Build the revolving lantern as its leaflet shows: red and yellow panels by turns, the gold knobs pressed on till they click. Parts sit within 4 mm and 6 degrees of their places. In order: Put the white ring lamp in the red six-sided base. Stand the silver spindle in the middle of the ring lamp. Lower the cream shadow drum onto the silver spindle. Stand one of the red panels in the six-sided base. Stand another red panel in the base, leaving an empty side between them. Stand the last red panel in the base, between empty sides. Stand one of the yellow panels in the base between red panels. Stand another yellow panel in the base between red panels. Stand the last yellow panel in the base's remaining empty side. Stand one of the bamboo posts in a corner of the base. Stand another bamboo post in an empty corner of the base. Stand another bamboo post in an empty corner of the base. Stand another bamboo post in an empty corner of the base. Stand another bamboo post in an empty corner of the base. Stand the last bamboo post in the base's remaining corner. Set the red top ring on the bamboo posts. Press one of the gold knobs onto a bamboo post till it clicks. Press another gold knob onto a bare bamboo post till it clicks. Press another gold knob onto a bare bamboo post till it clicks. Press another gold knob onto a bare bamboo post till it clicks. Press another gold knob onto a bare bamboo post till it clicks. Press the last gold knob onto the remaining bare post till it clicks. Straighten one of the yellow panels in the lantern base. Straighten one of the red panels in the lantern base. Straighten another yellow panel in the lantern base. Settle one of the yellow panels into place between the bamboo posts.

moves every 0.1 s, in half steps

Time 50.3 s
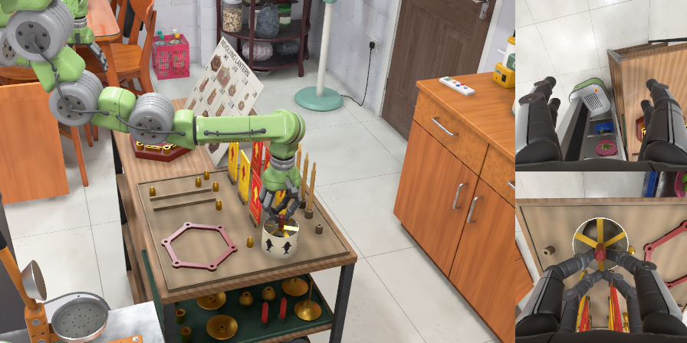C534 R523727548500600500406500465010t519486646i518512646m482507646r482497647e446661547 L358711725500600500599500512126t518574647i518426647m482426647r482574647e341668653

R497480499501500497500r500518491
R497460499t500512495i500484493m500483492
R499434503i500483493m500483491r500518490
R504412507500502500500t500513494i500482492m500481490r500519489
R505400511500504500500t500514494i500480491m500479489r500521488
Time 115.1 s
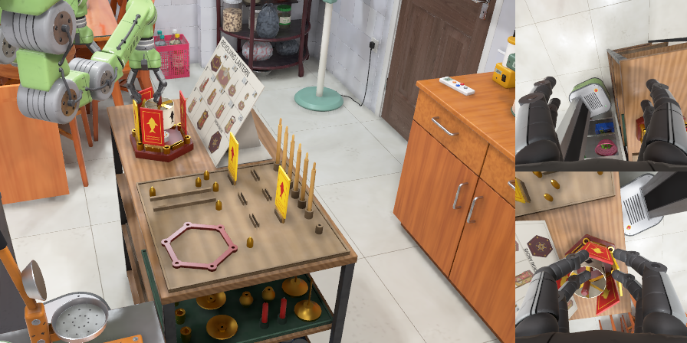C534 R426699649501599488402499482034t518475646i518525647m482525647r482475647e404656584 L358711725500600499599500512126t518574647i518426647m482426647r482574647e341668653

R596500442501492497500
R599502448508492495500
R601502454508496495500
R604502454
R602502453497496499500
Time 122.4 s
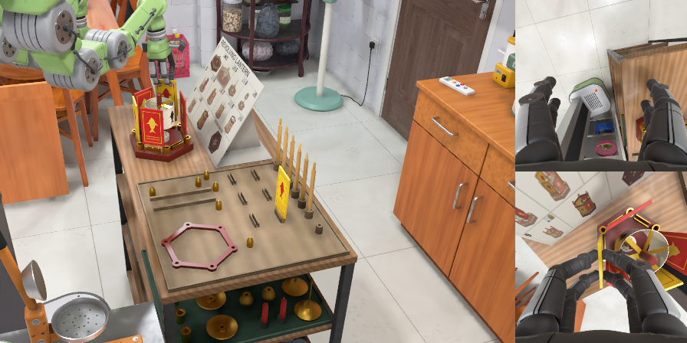C534 R434704687511599502481504402000t518491646i518507646m482508646r482492647e407647611 L358711725500600499599500512126t518574647i518426647m482426647r482574647e341668653

hold
hold
hold
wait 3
R501500494498500501500i500487494r500515493
R503502493497502502500
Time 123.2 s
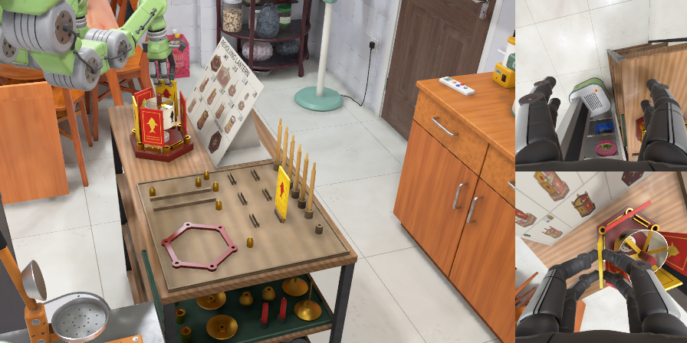C534 R434704687511599501481503402000t518491646i518507646m482508646r482492647e408647611 L358711725500600500599500512126t518574647i518426647m482426647r482574647e341668653

R503504493
R501506494
R500510496
R498514497
R498516497500504500500
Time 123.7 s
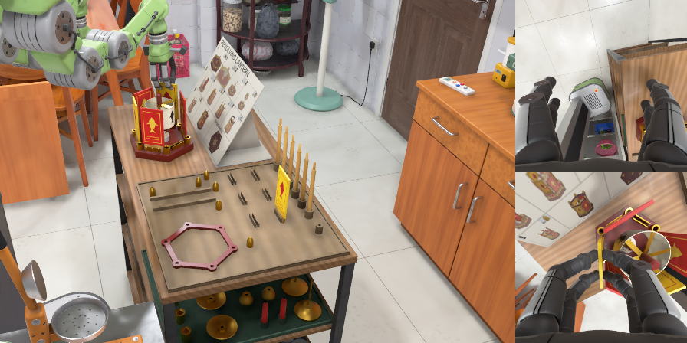C534 R434707687510599500480502402000t518491646i518507646m482508646r482492647e408647612 L358711725500600500599500512126t518574647i518426647m482426647r482574647e341668653

R498516497500510500500
R501516497502520499500
R501514497502528499500
R500510496500520500500i500489495r500513494
R498504497500508500500
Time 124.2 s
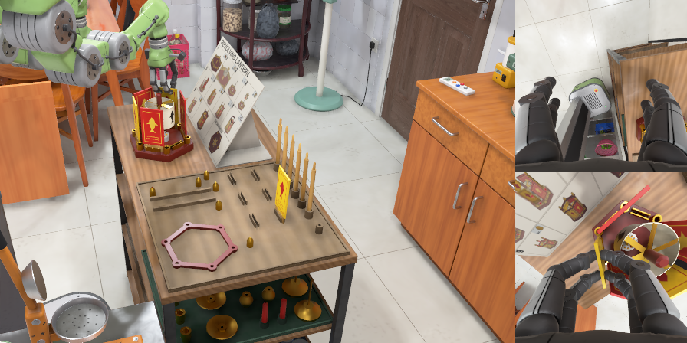C534 R434711687510599498465502406000t518489647i518505646m482510647r482494646e408648613 L358711725500600500599500512126t518574647i518426647m482426647r482574647e341668653

Ri500491496r500510495
R500500496
Rt500508497i500493497m500487495r500507497
Rt500503499i500498499m500496499r500503499
Rt500499500i500501500m500501500r500499500
Rt500499500i500501500m500501500r500499500
Rt500498500i500502500m500501500r500498500
Rt500498500i500502500m500502500r500498500
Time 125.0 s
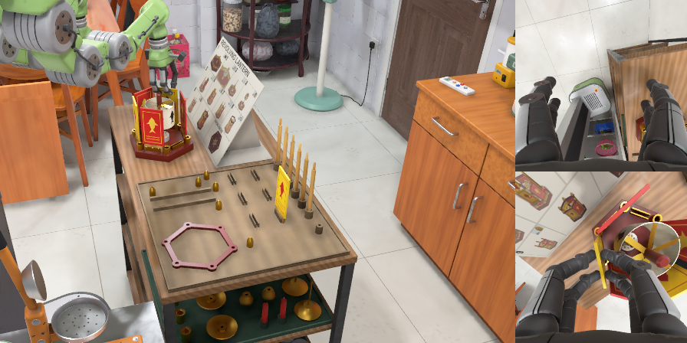C534 R434711687510599498464502407004t518487647i518507646m482513648r482493646e408648613 L358711725500600500599500512126t518574647i518426647m482426647r482574647e341668653

Rt500495500i500507500m500505500r500493500
Rt501493500i500511500m500507499r500490500
Rt501496499m500505499r500491500
Rr500494500
hold
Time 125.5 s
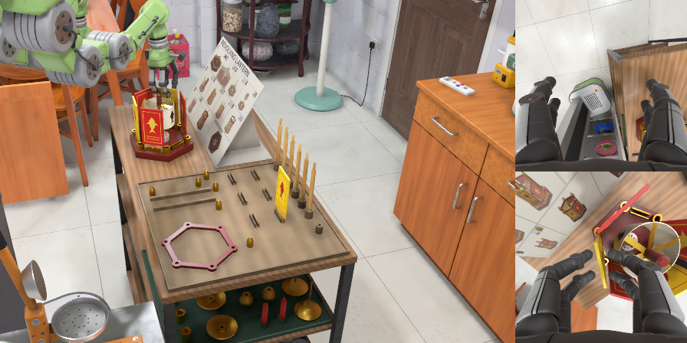C534 R434711687510599498464502407021t519481646i518518646m482519647r482483646e408648613 L358711725500600500599500512126t518574647i518426647m482426647r482574647e341668653

hold
hold
R498496497t500494500i500507500m500506500r500493500
R498492497
R500478496r500495500
R503466493500502500500i500502500
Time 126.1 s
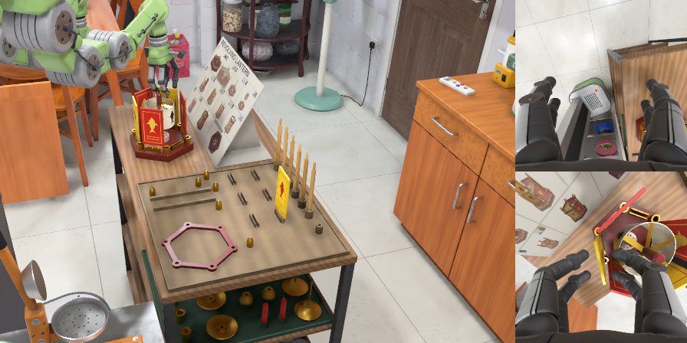C534 R434708687510599498464502407034t519475646i518525646m482525647r482475646e408648613 L358711726500600500599500512126t518574647i518426647m482426647r482574647e341668653

R516460481498506501500
R534460464498510501500
R552458447501514502500
R561458431503514501500
R564466418503516498500
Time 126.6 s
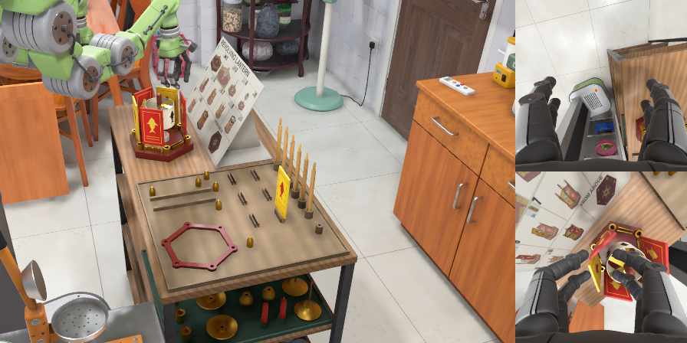C534 R446697675510600499455504411034t519475646i518525646m482525647r482475646e412648605 L358711726500600499599500512126t518574647i518426647m482426647r482574647e341668653

R562476410502518496500e515508441 Le501502502
R559488406501518497500
R561494408502518499500
R565500412502518499500
R570500416499518498500
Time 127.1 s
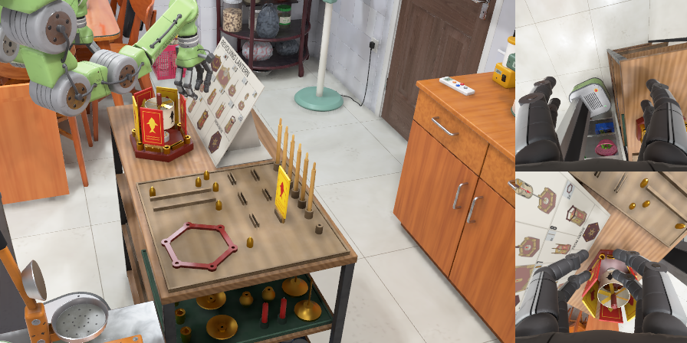C534 R462695654511599501442507419034t519475646i518525646m482525647r482475646e416652589 L358711725500600499599500512126t518574647i518426647m482426647r482574647e341668653

R573498417497518499500
R573494417496518500500
R565492412497520502500
R559492409497522502500
R559498409497520502500
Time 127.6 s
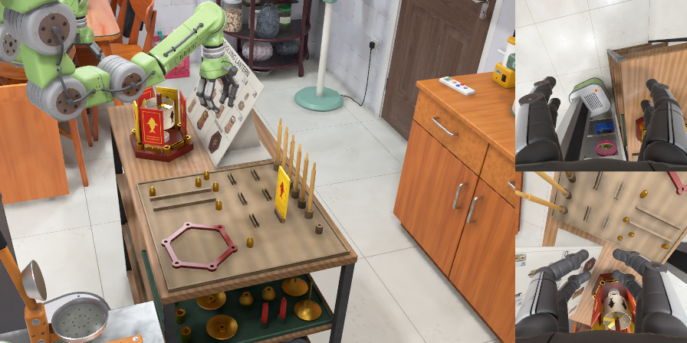C534 R482693629510599497427505432034t519475646i518525646m482525647r482475646e423652579 L358711725500600499599500512126t518574647i518426647m482426647r482574647e341668653

R562504410495516503500
R563512411495516503500
R565514415494518506500
R566512414494518506500
R566508414496518505500
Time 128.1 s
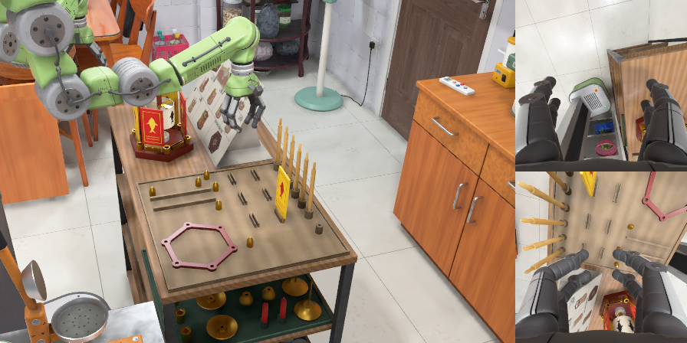C534 R500697606503600491417498445034t519475646i518525646m482525647r482475646e432651573 L358711725500600500599500512126t518574647i518426647m482426647r482574647e341668653

R565510415497518502500
R565514415499518498500
R565520415500516496500
R562526419501516494500
R558528426501516494500
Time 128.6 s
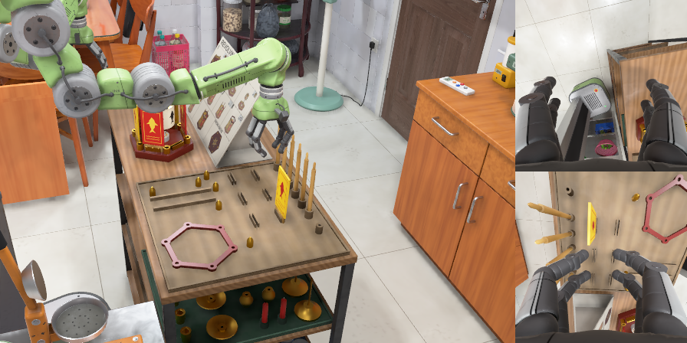C534 R518702584502600491409498459034t519475646i518525646m482525647r482475646e443651566 L358711725500600500599500512126t518574647i518426647m482426647r482574647e341668653

R549526434500514496500
R537522449500512496500
R525518465500510496500
R513512483
R501508494
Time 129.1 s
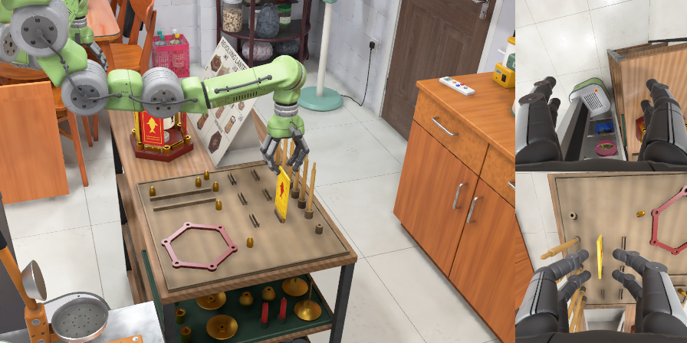C534 R526708574503599490406500467034t519475646i518525646m482525647r482475646e449651561 L358711725500600500599500512126t518574647i518426647m482426647r482574647e341668653

R497506499
hold
R497500499
R497500499
hold
hold
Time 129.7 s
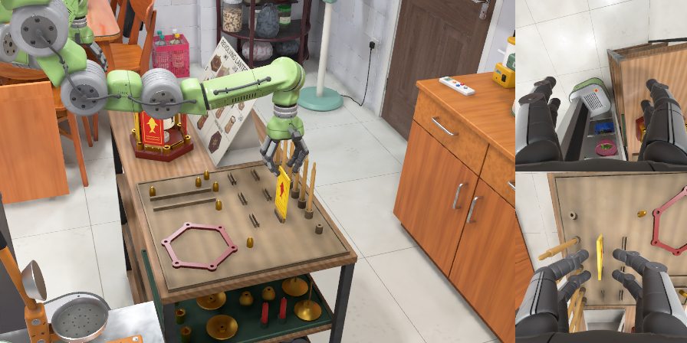C534 R526709574504599490406500467034t519475646i518525646m482525647r482475646e449652561 L358711725500600500599500512126t518574647i518426647m482426647r482574647e341668653

hold
hold
R496498500
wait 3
R501512502t500504500i500495500m500495500r500505500
R502524503
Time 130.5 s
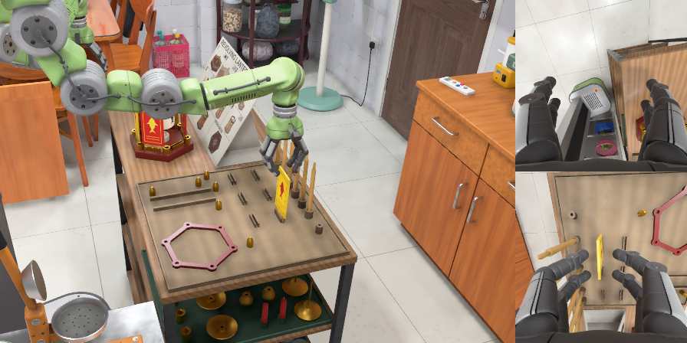C534 R526710575504599490406500467033t519476646i518524646m482524647r482476646e449653562 L358711725500600500599500512126t518574647i518426647m482426647r482574647e341668653

R501526502m500495500
R500522500t500504501i500495500m500495500r500505500
R499512498m500495500r500504500
R498504497t500504500i500495500m500495500r500505500
Rt500506500i500495500m500495500r500505500
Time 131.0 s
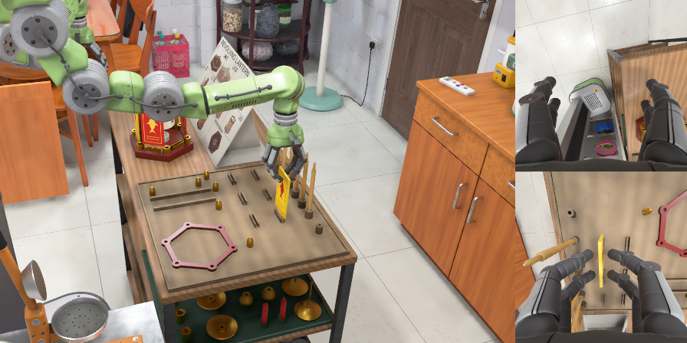C534 R527715575503599490406500467020t519482647i518517646m482516647r482483646e449654562 L358711725500600500599500512126t518574647i518426647m482426647r482574647e341668653

R497500499t500506500i500495500m500495500r500505500
Rt500505500i500495500m500495500r500505500
Rt500505500i500495500m500495500r500505500
Rt500505500i500495500m500495500r500505500
Rt500505500i500495500m500495500r500505500
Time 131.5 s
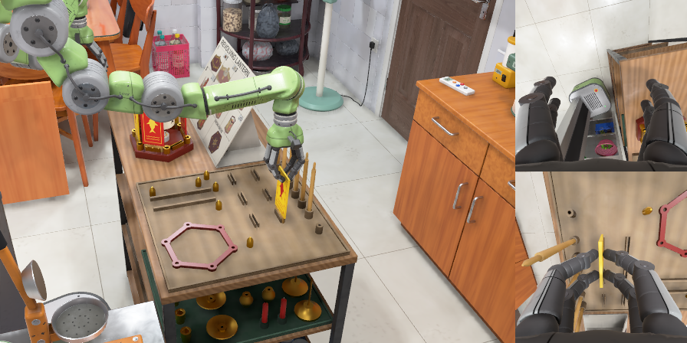C534 R527715575504599490406500467005t519490647i518511647m482510647r482490647e449654562 L358711725500600500599500512126t518574647i518426647m482426647r482574647e341668653

Rt500501500i500498500m500499500r500501500
Rt500504498i500495497m500494497r500505497
Rt500507496i500490495m500489494r500510495
Rt500510495i500487493m500486493r500514493
Ri500487494r500513494
R499494498
R497480499i500488495
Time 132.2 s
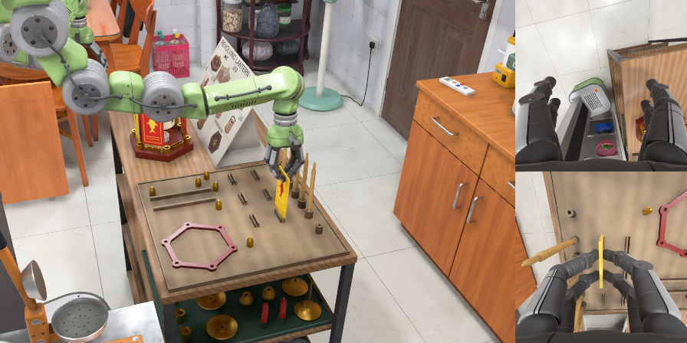C534 R527715575503599490406500467000t519492646i518508646m482508646r482492646e449654562 L358711725500600500599500512126t518574647i518426647m482426647r482574647e341668653

R496466500500502500500
R484470512500508500500
R470478528500512500500
R451482547500518500500
R436484564500522500500
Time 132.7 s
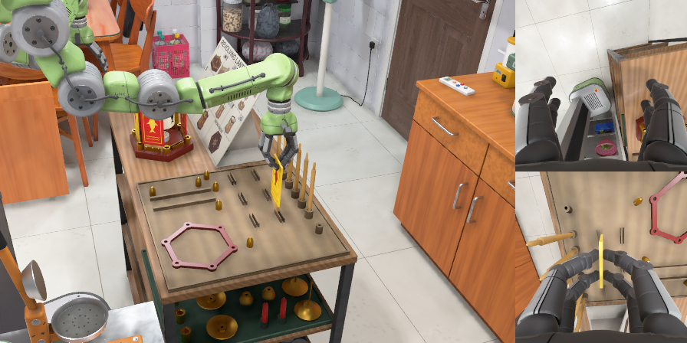C534 R521708581503599490403501475000t519492646i518508646m482508646r482492646e445654564 L358711725500600500599500512126t518574647i518426647m482426647r482574647e341668653

R426486574498526501500
R422486579498528501500
R422488579500528500500
R421490578500530500500
R422490579501530502500
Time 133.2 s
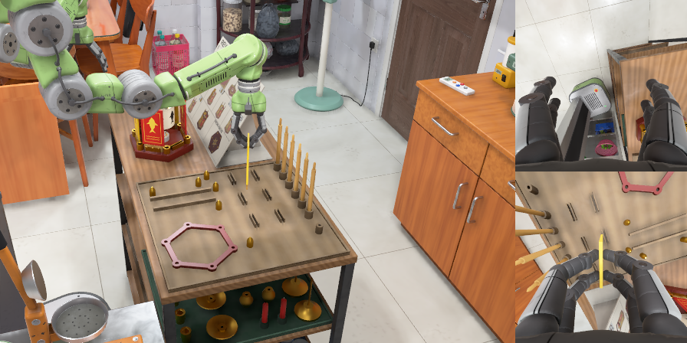C534 R500705602502599489400502501000t519492646i518508646m482508646r482492646e433658571 L358711725500600500599500512126t518574647i518426647m482426647r482574647e341668653

R422490579501530502500
R422492579500530500500
R422492579500528500500
R423492576501528502500
R423492576501530502500
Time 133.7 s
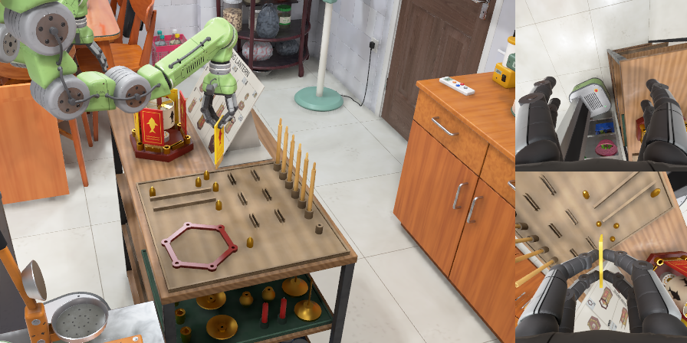C534 R479702623499599489404503528000t519492646i518508646m482508646r482492646e425659579 L358711725500600500599500512126t518574647i518426647m482426647r482574647e341668653

R424494578500530500500
R424496578500528500500
R424496578503528501500
R424496575503528501500
R428496571502526499500
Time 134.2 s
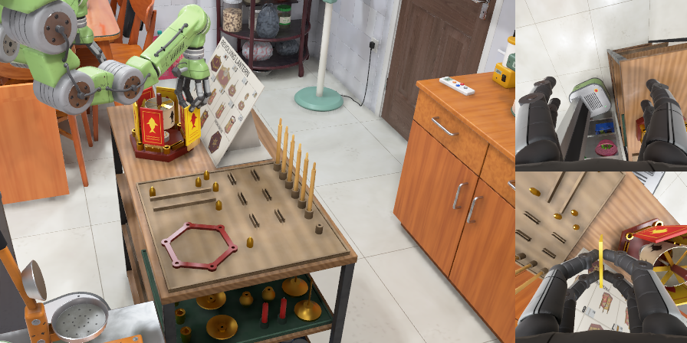C534 R458702645497599489415503553000t519492646i518508646m482508646r482492646e419659589 L358711725500600500599500512126t518574647i518426647m482426647r482574647e341668653

R438498562502524499500
R450502548501518502500
R464504532501514502500
R481506514
R494506501
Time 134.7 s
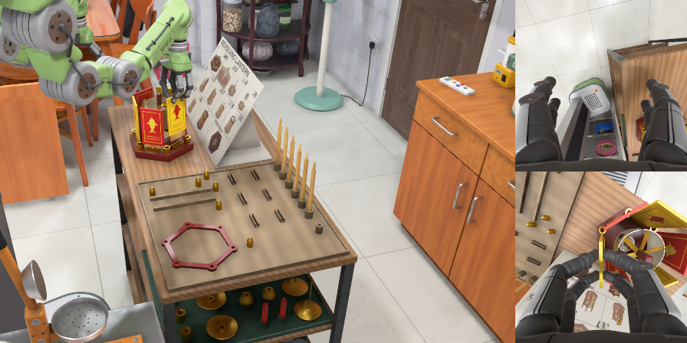C534 R446703657496599489424504565000t519492646i518508646m482508646r482492646e416660596 L358711726500600500599500512126t518574647i518426647m482426647r482574647e341668653

R500504496
R500502496
R500502496
R501500497502500499500
hold
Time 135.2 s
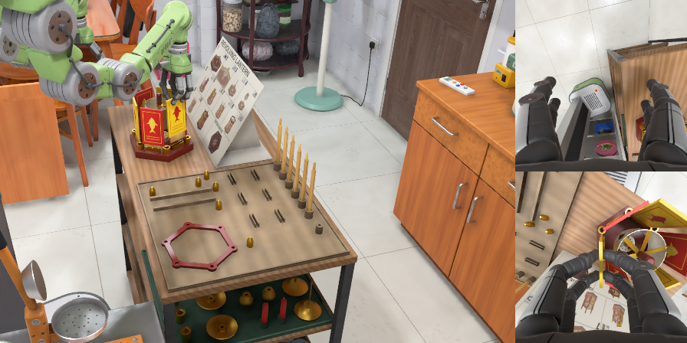C534 R446704657496599490424503565000t519492646i518508646m482508646r482492646e415661596 L358711725500600500599500512126t518574647i518426647m482426647r482574647e341668653

hold
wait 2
R500498496
R500498493
hold
hold
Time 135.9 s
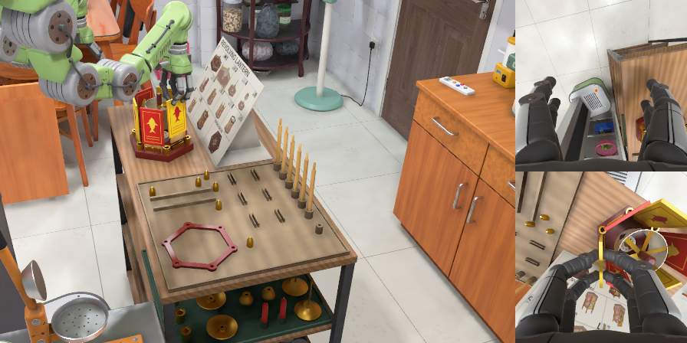C534 R446704657496599490424503565000t519492646i518508646m482508646r482492646e415661596 L358711725500600500599500512126t518574647i518426647m482426647r482574647e341668653

hold
R500500496499498503500
R499502494500496504500
R499504494
R499506494
R500510496e500500500
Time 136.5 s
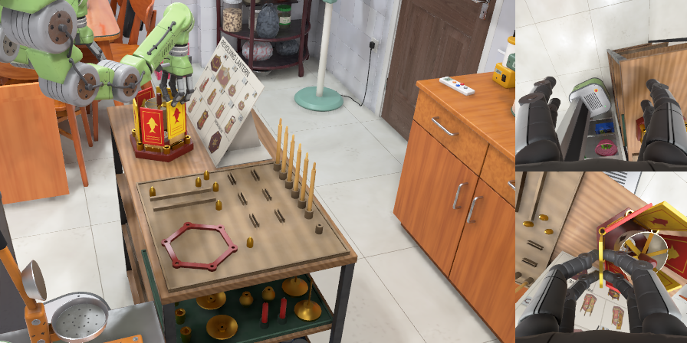C534 R446705656494599490423502564000t519492646i518508646m482508646r482492646e416662595 L358711725500600500599500512126t518574647i518426647m482426647r482574647e341668653

R498514497e500502500
R498516497500504500500e502506499
R498518497502510499500e502508499
R501516497502522499500e502508496
R500516496501528502500
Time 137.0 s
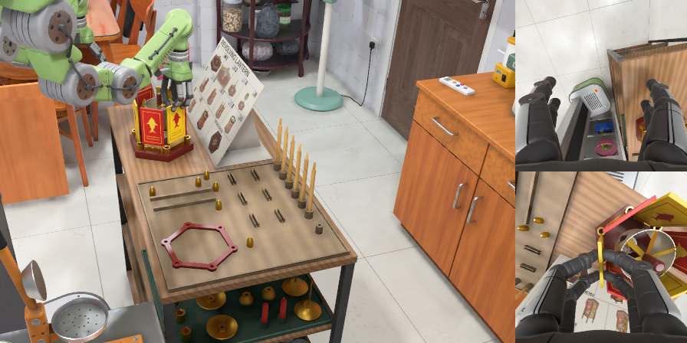C534 R446709656494599491427502568000t519492646i518508646m482508646r482492646e416663594 L358711726500600500599500512126t518574647i518426647m482426647r482574647e341668653

R500510496500520500500r500510496
hold
Ri500491496r500507497
hold
Rt500508497i500493497m500488496r500505498
Rt500503499i500498499m500496499r500502499
Rt500499500i500501500m500501500r500499500
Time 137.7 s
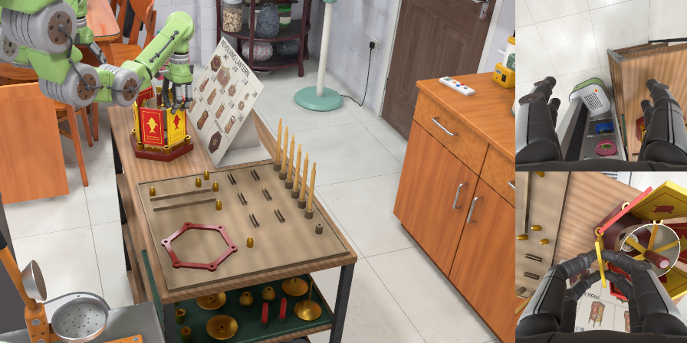C534 R446711656493599491434502575002t518490647i518507646m482512647r482494646e416664594 L358711725500600500599500512126t518574647i518426647m482426647r482574647e341668653

Rt500499500i500501500r500499500
Rt500498500i500502500m500501500r500498500
Rt500498500i500502500m500502500r500497500
Rt500495499i500506500m500505499r500493500
Rt500493499i500509500m500507499r500490500
Rt500495500m500505500r500491501
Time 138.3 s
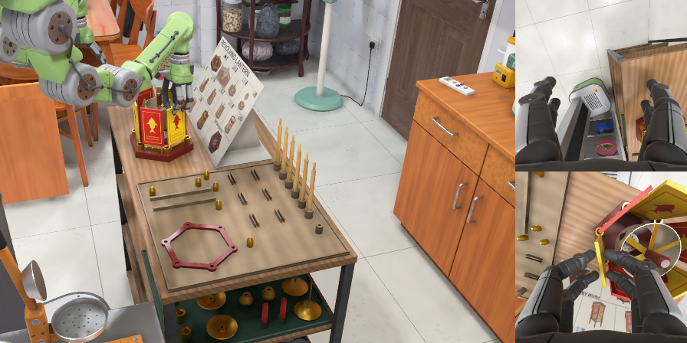C534 R446711656493599491435502576014t518484646i518513646m482517647r482487646e416664594 L358711725500600500599500512126t518574647i518426647m482426647r482574647e341668653

Ri500506501
hold
hold
hold
hold
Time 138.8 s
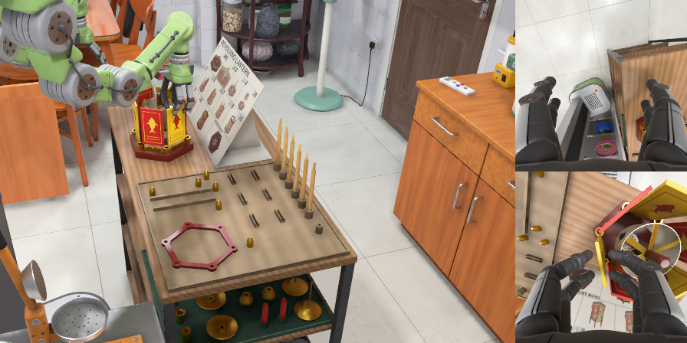C534 R446711656493599491435502576022t518481647i518519647m482519647r482482647e416664594 L358711725500600500599500512126t518574647i518426647m482426647r482574647e341668653

R499500498
hold
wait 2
R501496497t500495500i500505500m500504500r500495500
R501490497r500494500
R500476496
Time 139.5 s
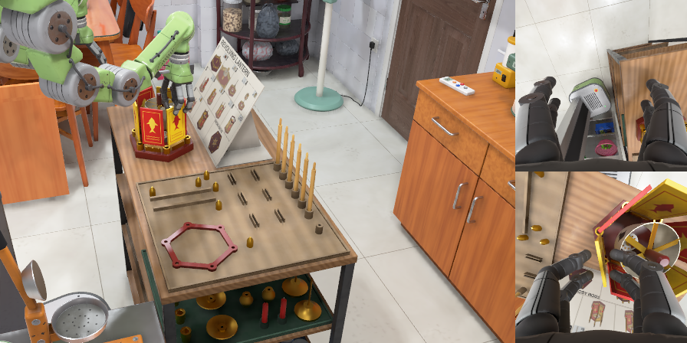C534 R446710656493599491435502576029t518477647i518522647m482522647r482478647e416664594 L358711725500600500599500512126t518574647i518426647m482426647r482574647e341668653

R501464494r500498500
R515456483501492502500
R534454467501484502500
R555460449499480503500
R571470439495476503500
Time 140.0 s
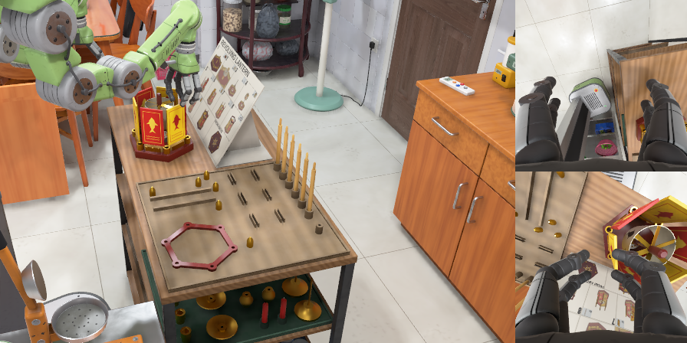C534 R453700650492599491428500569032t518476647i518524647m482523647r482476647e419657592 L358711726500600499599500512126t518574647i518426647m482426647r482574647e341668653

R580480436492472505500
R585486435492468505500
R587486436492468503500
R587488439492466503500
R587490439490466504500
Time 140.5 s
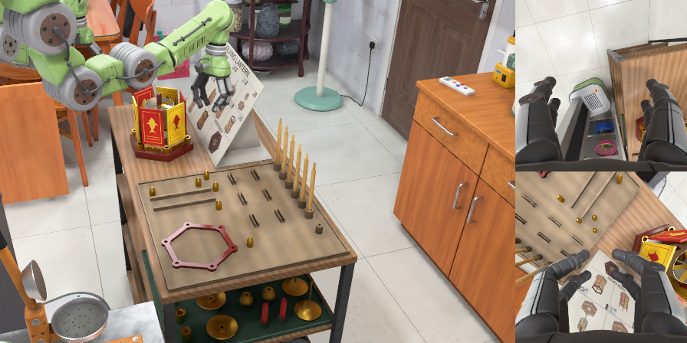C534 R477696634492598482411501545032t518476647i518524647m482523647r482476647e430646589 L358711726500600499599500512126t518574647i518426647m482426647r482574647e341668653

R587494439490466504500
R586496437490466504500
R584496434490466504500e548456494 Le501502502
R583494432490466504500e546462490
R581492430492466503500e545482489
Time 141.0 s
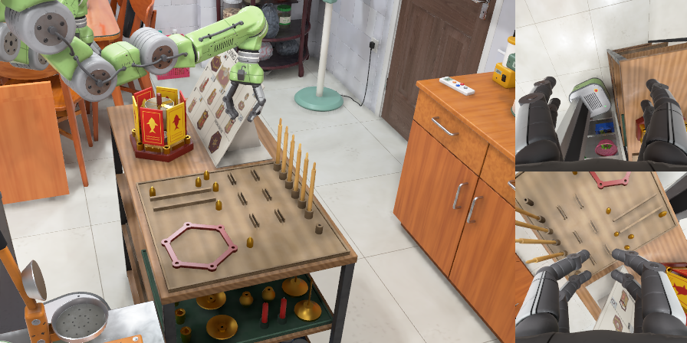C534 R500695617494596471401498515032t518476647i518524647m482523647r482476647e443636587 L358711726500600500599500512126t518574647i518426647m482426647r482574647e341669653

R577494431494466501500e540494485
R576494429496466500500e535494481 Le502500503
R574498426495466496500
R570504423496466490500
R568506424496466490500
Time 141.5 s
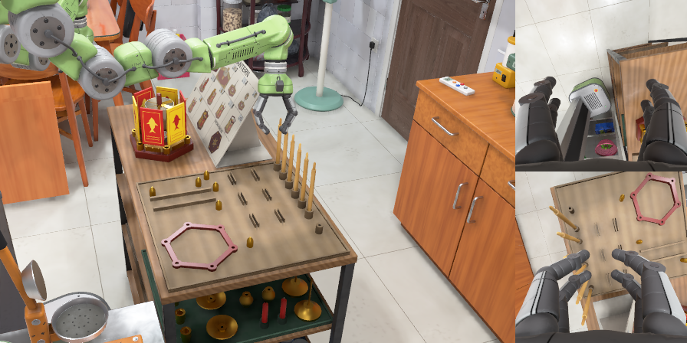C534 R522694598505594466401499483032t518476647i518524647m482523647r482476647e451636581 L358711725500600500599500512126t518574647i518426647m482426647r482574647e341669653

R569506426493466493500
R572504429494464494500
R569506433493464497500
R567508437493468497500
R559510444495472496500
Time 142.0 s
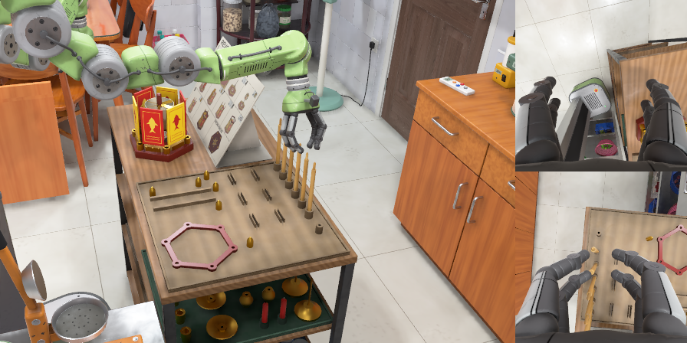C534 R542696579518592464411499453032t518476647i518524647m482523647r482476647e458637573 L358711725500600500599500512126t518574647i518426647m482426647r482574647e341669653

R543510459497476495500
R525508475500482496500
R510506489
R501506497
R498506501
